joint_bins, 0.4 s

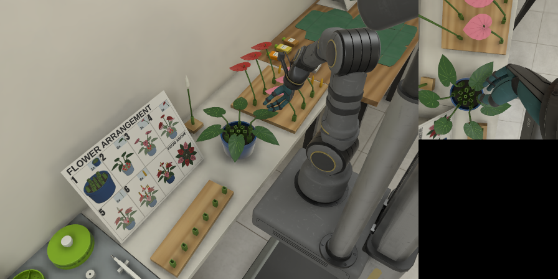R joints 1 0 -48 133 28 45 59, 340 -168 201, 59 58 -56, -26 -52 -81, 18, tips 12 24 104, 18 55 106, 3 55 105. Torso joints 576. Base. Camera -72 602 980, 45 -50 -74, -79 -61 -7

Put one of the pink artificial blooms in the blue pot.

145 144 117 133 179 124 159 56 128 128 128 128 128 128 128 128 128 128 128 128 128
